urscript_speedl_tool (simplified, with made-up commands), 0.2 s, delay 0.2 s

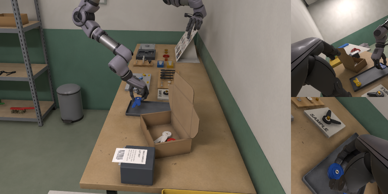R -35 595 1189, 0 100 0, 99 0 17, 33, tips 15 20 124, 22 68 125, 5 68 125, -11 40 61, -27 37 56. L 259 317 1490, -32 82 -48, 15 54 83, 96, tips 15 12 123, 26 -105 124, 5 -106 125, -11 -40 66, -27 -38 60. Base. Camera 1468, 0 44 90, 100 0 0

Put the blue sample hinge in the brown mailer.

right: speedl(in_tool([-0.158, 0.054, -0.126, 0.00, 0.02, 0.33]), a=5)
right: rq_move(207)
right: set_thumb([0.000, 0.000, 0.000])
right: set_index([0.000, 0.000, 0.000])
right: set_middle([0.000, 0.000, 0.000])
right: set_ring([0.000, 0.001, -0.007])
right: set_little([0.000, 0.003, -0.007])
left: speedl(in_tool([0.000, 0.000, 0.000, 0.00, 0.00, 0.00]), a=5)
left: rq_move(0)
left: set_thumb([0.000, 0.000, 0.000])
left: set_index([0.000, 0.000, 0.000])
left: set_middle([0.000, 0.000, 0.000])
left: set_ring([0.000, 0.000, 0.000])
left: set_little([0.000, 0.000, 0.000])
set_base([0.000, 0.000, 0.00])
